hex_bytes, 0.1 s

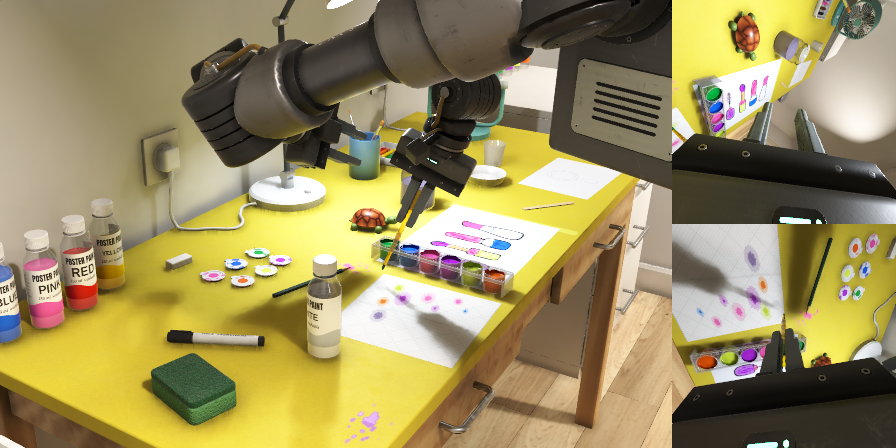R 112 475 1134, -33 93 12, -88 -36 32, 6. L 35 413 1270, 70 47 54, 21 -86 47, 33. Camera 591, 0 40 92, 100 -1 0

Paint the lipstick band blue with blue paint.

8597E0832800800800FEE800800800800800800B38
